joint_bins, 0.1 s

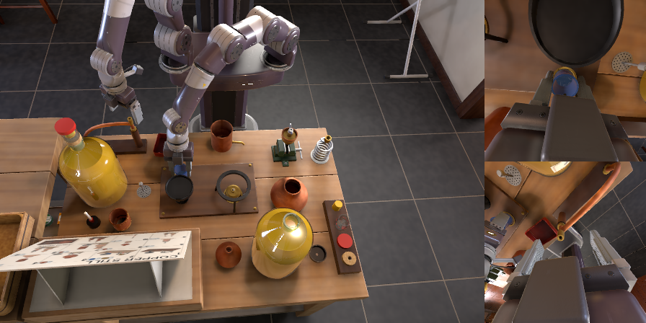R joints 35 6 10 125 0 40 0, 298 -354 904, 0 1 -100, -57 -82 0, 94. L joints -48 49 20 66 -18 35 58, 448 -187 755, 26 -2 -97, -7 -100 0, 46. Torso joints 591. Base. Camera 1039 -84 1813, -50 9 -86, 9 99 6

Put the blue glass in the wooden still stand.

128 128 128 128 128 128 128 255 128 127 128 129 128 128 128 163 128 128 128 128
